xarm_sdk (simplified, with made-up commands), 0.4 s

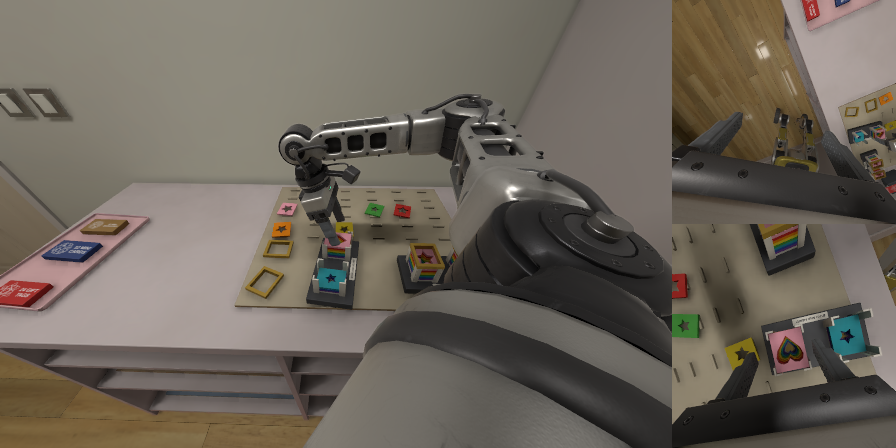R 350 -373 964, -30 -18 -94, -52 86 0, 75. L 481 206 1340, 0 0 -100, 0 -100 0, 110. Base. Head -50 40. Camera 95 -65 1313, 49 -59 -64, -77 -64 0
right.set_servo_cartesian([350.4, -372.7, 963.6, 179.9, -20.7, -148.9])
right.set_gripper_position(582)
left.set_servo_cartesian([481.1, 206.5, 1339.7, 180.0, 0.0, 0.1])
left.set_gripper_position(850)
base.move(0.0, 0.0, 0.0)
head.move(-49.9, 40.1)

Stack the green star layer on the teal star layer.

right.set_servo_cartesian([359.5, -456.7, 972.2, 179.8, -12.8, -154.3])
left.set_servo_cartesian([480.9, 206.4, 1339.8, 180.0, 0.0, 0.1])
